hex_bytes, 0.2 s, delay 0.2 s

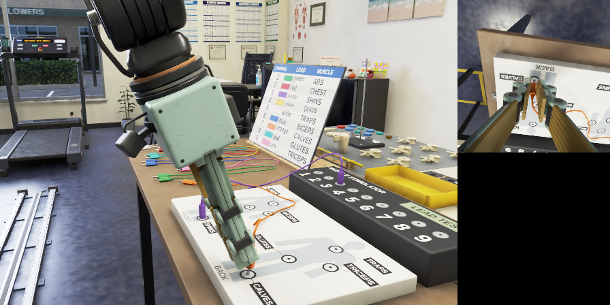R 15 262 484, 34 93 13, -34 0 94, 12. Base. Camera 1117, 0 25 97, 100 0 0

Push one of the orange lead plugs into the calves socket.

8167FC830800800800FFF800800800
